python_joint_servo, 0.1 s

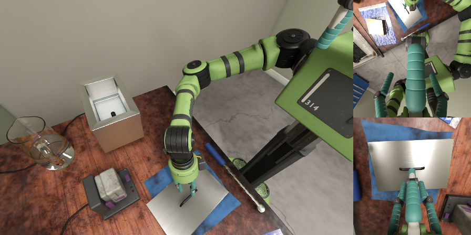R joints 66 31 -70 84 82 -82 -80, 518 -80 983, -3 31 -95, 78 61 17, 34. L joints 156 -2 -113 57 158 -110 57, 349 -27 1457, 0 0 -100, 0 -100 0, 102. Torso joints 836. Camera 657 10 1552, -37 -50 -79, -84 53 6
right.servo_j([1.145, 0.535, -1.223, 1.475, 1.425, -1.433, -1.403])
right.gripper.move(0.034)
left.servo_j([2.728, -0.028, -1.977, 0.995, 2.749, -1.923, 0.992])
left.gripper.move(0.102)
torso.move(0.836)

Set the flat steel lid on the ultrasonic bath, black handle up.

right.servo_j([1.132, 0.534, -1.224, 1.473, 1.416, -1.417, -1.408])
